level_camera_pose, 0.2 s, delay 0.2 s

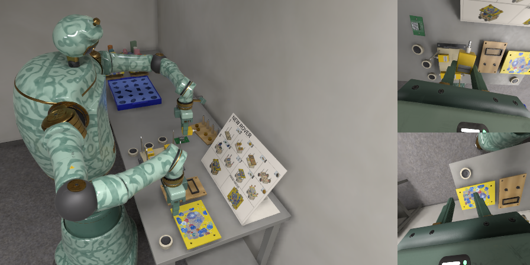R -40 784 640, 1 100 -1, -39 1 92, 45. L -18 773 1060, 1 100 -1, 24 -2 -97, 33. Base. Camera 1008, 4 59 80, 100 -6 0
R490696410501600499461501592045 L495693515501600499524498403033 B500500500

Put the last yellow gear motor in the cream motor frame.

L488693517501600497453497412020
